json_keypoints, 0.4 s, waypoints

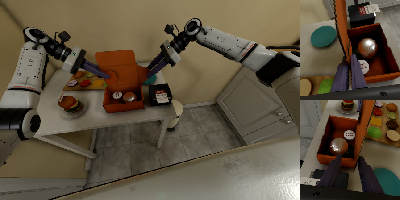R 571 -105 1031, 7 70 -71, 100 -8 2, 40. L 609 109 1021, -3 -71 -71, -100 9 -5, 7. Base. Head -13 52. Camera 143 -17 1353, 61 -14 -78, -22 -97 0
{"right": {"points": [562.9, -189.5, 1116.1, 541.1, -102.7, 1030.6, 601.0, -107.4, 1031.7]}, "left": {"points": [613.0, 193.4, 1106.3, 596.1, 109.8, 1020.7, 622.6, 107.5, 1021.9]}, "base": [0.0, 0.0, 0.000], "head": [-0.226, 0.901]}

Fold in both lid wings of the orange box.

{"right": {"points": [515.1, -151.7, 1105.0, 497.5, -65.1, 1018.5, 556.8, -69.6, 1022.4]}, "left": {"points": [585.0, 197.0, 1100.6, 586.5, 111.6, 1015.7, 606.6, 110.0, 1020.1]}, "base": [-0.2, 0.0, -0.001], "head": [-0.224, 0.902]}
